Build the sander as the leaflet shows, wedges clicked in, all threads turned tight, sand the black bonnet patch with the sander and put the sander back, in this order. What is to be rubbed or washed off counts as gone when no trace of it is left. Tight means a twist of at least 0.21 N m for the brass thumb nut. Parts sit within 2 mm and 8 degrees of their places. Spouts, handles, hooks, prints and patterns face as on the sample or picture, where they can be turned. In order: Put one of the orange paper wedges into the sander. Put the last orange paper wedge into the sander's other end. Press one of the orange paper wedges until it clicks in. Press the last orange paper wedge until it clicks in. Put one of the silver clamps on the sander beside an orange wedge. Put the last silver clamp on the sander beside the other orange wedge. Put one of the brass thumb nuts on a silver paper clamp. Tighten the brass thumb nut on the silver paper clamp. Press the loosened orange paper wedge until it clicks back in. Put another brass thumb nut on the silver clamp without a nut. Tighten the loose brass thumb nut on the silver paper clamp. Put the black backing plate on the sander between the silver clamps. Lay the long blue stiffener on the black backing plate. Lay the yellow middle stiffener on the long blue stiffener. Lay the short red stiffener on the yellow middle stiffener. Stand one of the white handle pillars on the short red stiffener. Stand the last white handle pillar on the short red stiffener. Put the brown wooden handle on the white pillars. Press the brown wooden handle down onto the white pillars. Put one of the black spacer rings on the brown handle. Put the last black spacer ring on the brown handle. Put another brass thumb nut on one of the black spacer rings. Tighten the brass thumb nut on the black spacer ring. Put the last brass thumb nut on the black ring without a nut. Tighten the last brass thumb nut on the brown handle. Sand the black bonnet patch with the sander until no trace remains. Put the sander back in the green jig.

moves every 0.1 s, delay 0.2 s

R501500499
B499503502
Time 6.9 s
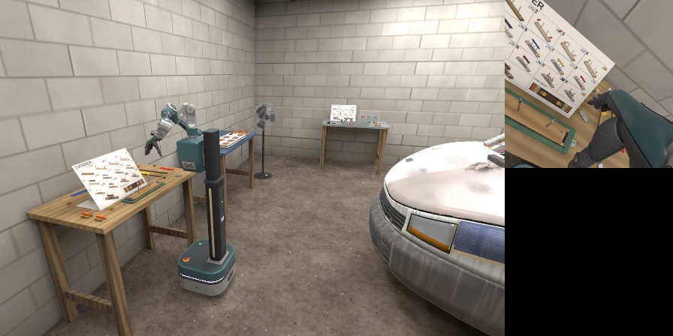C519 R333630693499600500406499533096t515488623i521606624m504606625r487607622l472604602e347568766

B497510508
B494520517
B490531526
B486541533
B483549540
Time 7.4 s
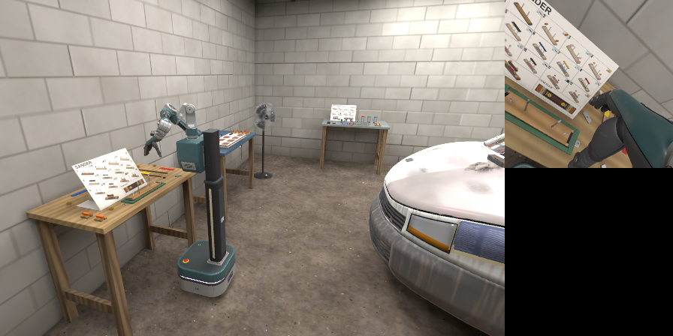C519 R334630686499600499405500530096t515488623i521606624m504606625r487607622l472604602e346568761

B481555545
B479560550
B477563552
B476565554
B477564553
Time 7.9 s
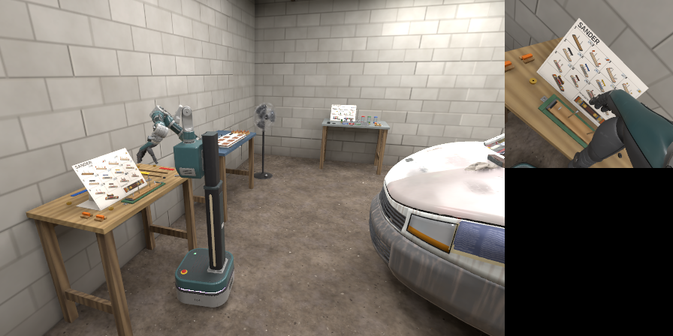C519 R339630647499600500401500515096t515488623i521606624m504606625r487607622l472604602e340568725

B478562552
B480558548
B481553544
B484546538
B487537532
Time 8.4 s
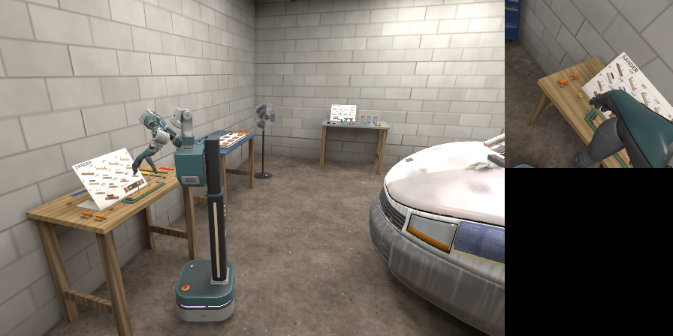C519 R354630602500600500400500498096t515488623i521606624m504606625r487607622l472604602e341568679

B491528524
B495518515
B498508506
hold
hold
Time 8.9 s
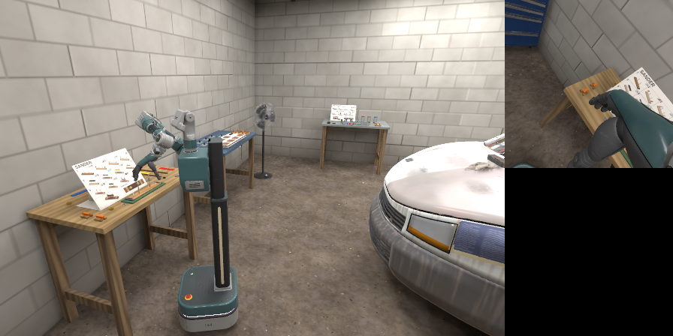C519 R364630581499600500401499489096t515488623i521606624m504606625r487607622l472604602e344568654

hold
hold
hold
Rm500499500
Ri498500500m500485500r500492501l500499501
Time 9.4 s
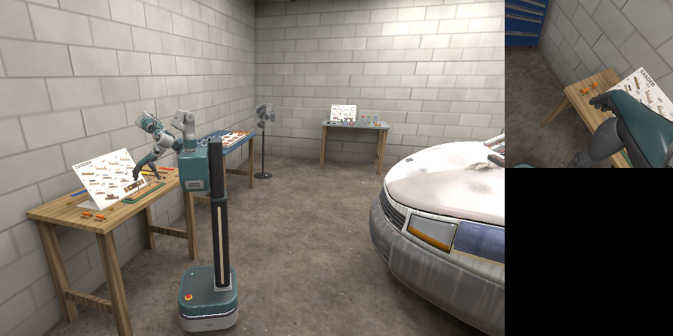C519 R363630582500600499401500489096t515488623i521606624m504606625r487607622l472604602e344568653

Ri496500500m500453485r500462496l502480507
Ri495500500m501446465r502438471l505448498
Rm502461454r502449450l507439471
Ri498500500m502484466r503476452l505461452
Rl502488465
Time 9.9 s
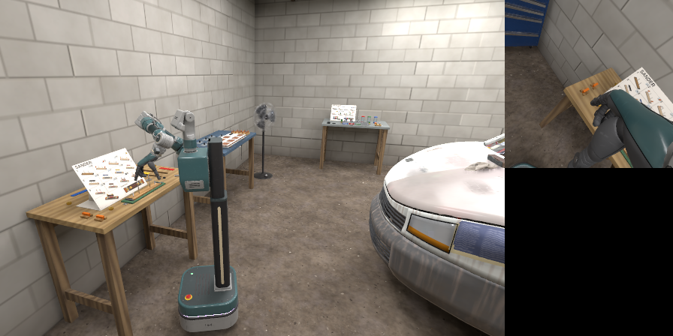C519 R364630581500600499401500489076t515488623i517605624m505552599r488551604l475563606e345568653

Rl500501484
Rr500500498l500501496
R496503500500501500500t500505501i500495501m500500499l500501497e500499503
R486508500500503500500t500511502i500489502e502496507
R473515500500505500500t500512501i500488501e499498509
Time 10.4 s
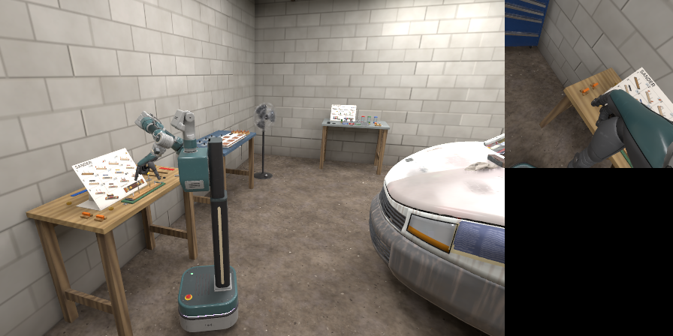C519 R363630581500600499401500489071t515488623i515605624m506544575r490540566l478539561e345568653

R462521501500506500500t500512500i500487500e492506509
R455525501500507500500t500510500i500489500
R452527501500508500500t500509500i500495500
R452527500500509500500t500505500i500496500e479526504
R452528500500509501500t500499500i499500500
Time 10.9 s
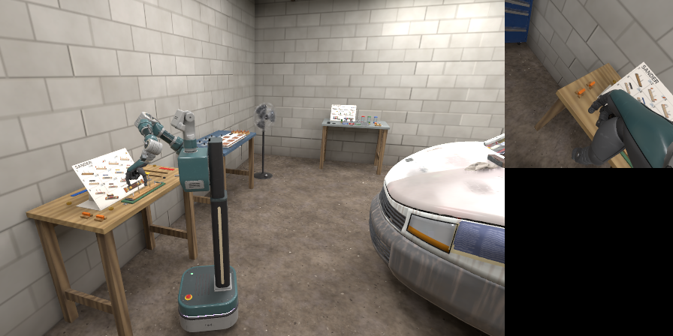C519 R346639582500600500400500498044t515506625i515586625m506544574r490540566l478539560e342570657

R452528500500509501500t500505500i500493500m500500499r500500499l501500499
R452527501500508501500t500501500i500499500m499500500r500501500l501500500
R452527501500508500500t500503500i501496500m499500500
R451527500500508500500t499500500i500502500m500500501
R451528500500509501500e490521496
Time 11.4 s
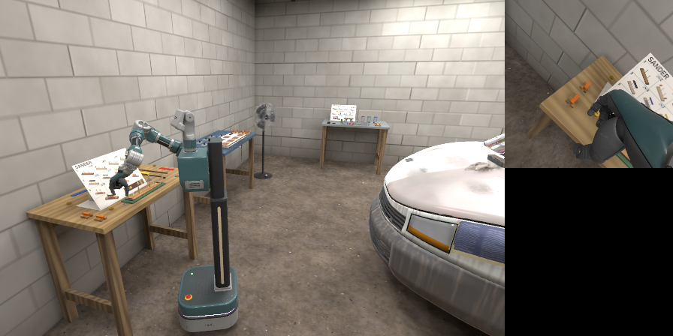C519 R322653582500600500401500513036t515511625i515581626m506544574r490540566l479539560e333582658

R451527500500509501500e491521494
R455529500500508501500e492522492
R461532500500508500500e491528491
R473532500500506501500t501500500e491530493
R486527500499504501500e492527495
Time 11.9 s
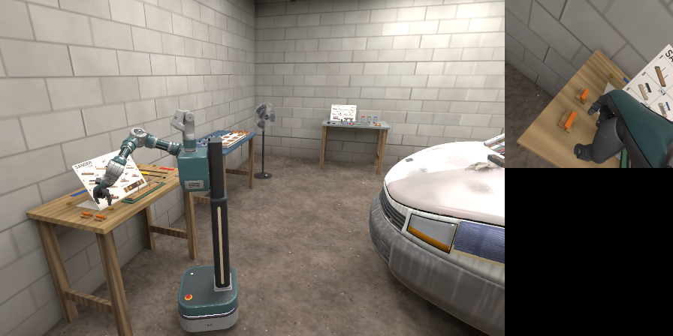C519 R297668583501600501404500527037t514511625i515583626m506544575r490541566l479539560e328593656

R496518499499502501500e494521499
hold
hold
R501499500
hold
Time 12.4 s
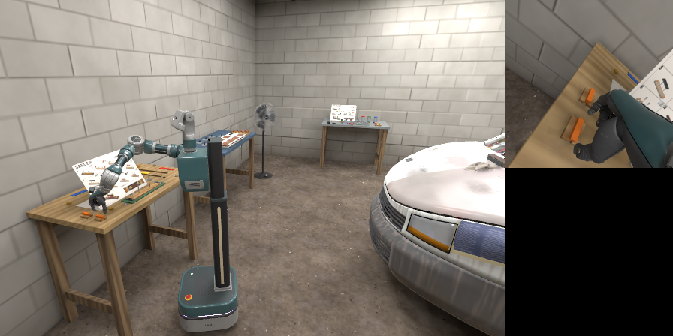C519 R291677583500600500405500532037t515511625i515583626m506544575r490541566l479539560e324604654

R501500500
hold
R502500500
hold
hold
R501499500
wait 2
R500505499
R499510498500499500500
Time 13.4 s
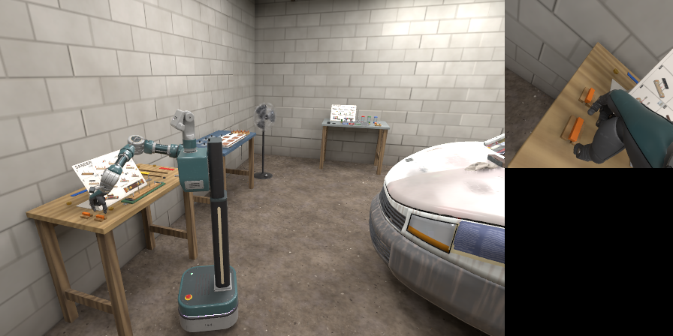C519 R291677583500600500405500532037t515511625i515583626m506544575r490541566l479539560e324604654

R499513498
R500511499500499500500e497514500
R501509499e496517501
R501508500e497514501
Re498509501
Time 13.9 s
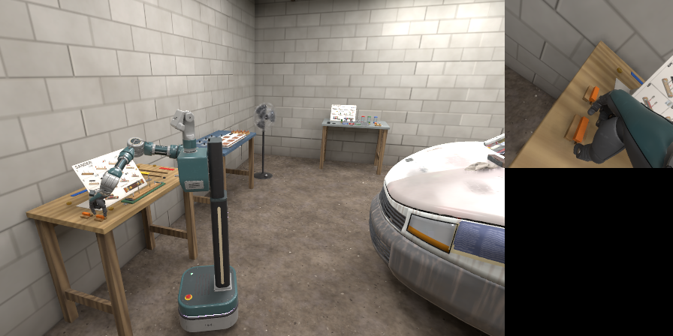C519 R291682583500600500405500531037t515511625i515583626m506544575r490541566l479539560e324607654

hold
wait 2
Rt500502500i500498500
Rt500504500i500495500
hold
Rt500504500i500495500
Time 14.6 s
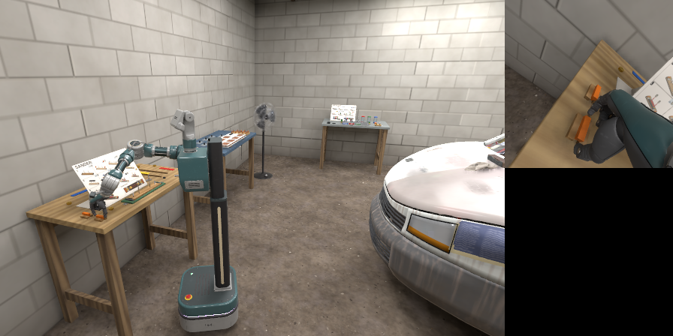C519 R291684583500600500405500531035t515512625i515581626m506544575r490541566l479539560e323611654

Rt500504500i500495500
Rt500504500i500495500
Rt500500499i500498500
Rt500504499i500496499m500500499r500500499l500500499
Rt500509499i500492499m500500497r500500497l500500498
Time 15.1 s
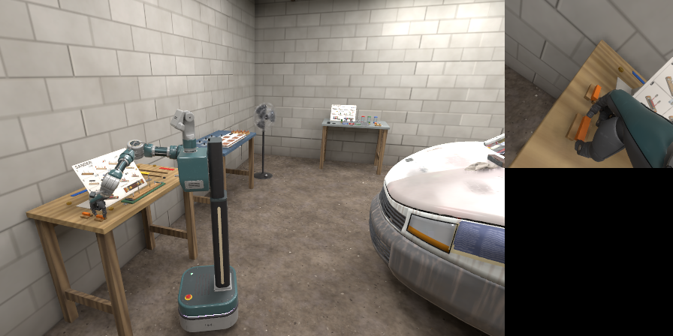C519 R291684583500600500405500531028t515517625i515575626m506544575r490541566l479539560e323611654

Rt500512498i501489498l500500497
Rm500500497r500500497
Rt501512498i502487498m500500497r500500497l501500498
Rm500500497r500500497l501501498
Rm500500497r500500497l501500498
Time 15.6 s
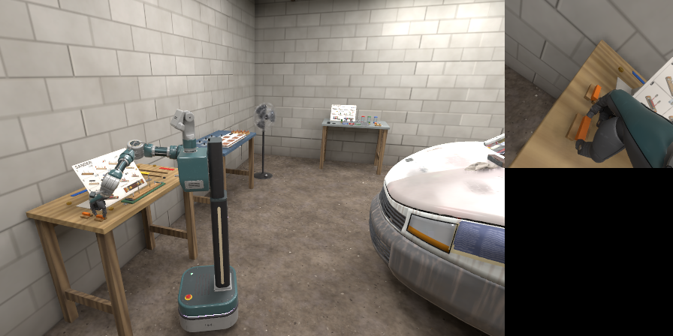C519 R291684583500600500405500531026t515518624i515574625m506544571r490540563l479539557e323611654

Ri501488498m500500497r500500497l500500498
hold
R501494500m500500497r500501497l500500498
R501483500
R502468503m500500497l500501498
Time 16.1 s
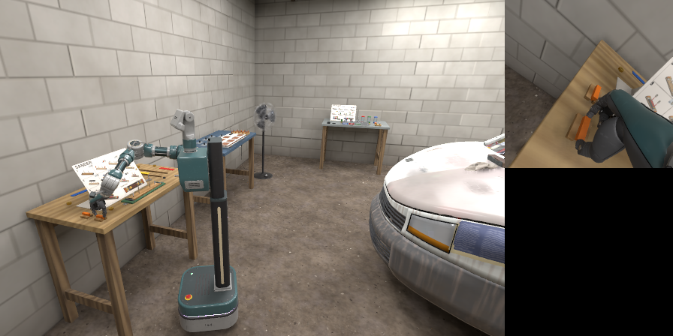C519 R291684583500600500405500531026t515518624i516574626m506544566r491540559l479540554e323611654

R504456508e504474511
R506451517m500501498r499501499
R509453528
R512459538
R513464544
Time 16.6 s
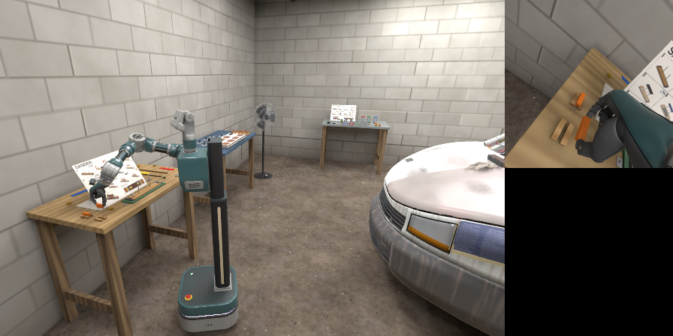C519 R292666587500600500405500531026t515518624i516574626m506544563r490542556l479541551e324602659

R514472548501499500500e509482548
R515482551e511487551
R516491553e512493553
R517497555e514499554
R517500555e517503555
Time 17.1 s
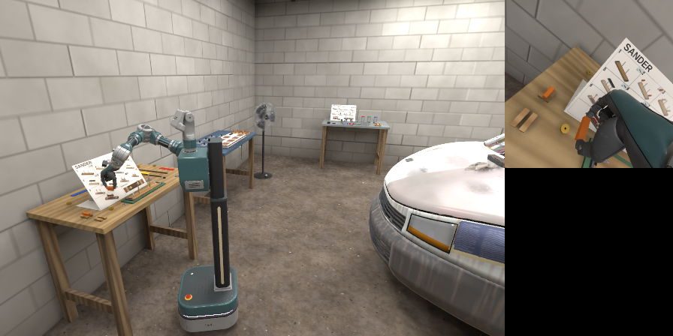C519 R299652611500600500405500530026t515518624i516574626m506545562r490542556l478541551e328592683

R517502554e521506555
R514511547e519511548
R511529534e511518533
R507545519e500524517
R503551507e493526505
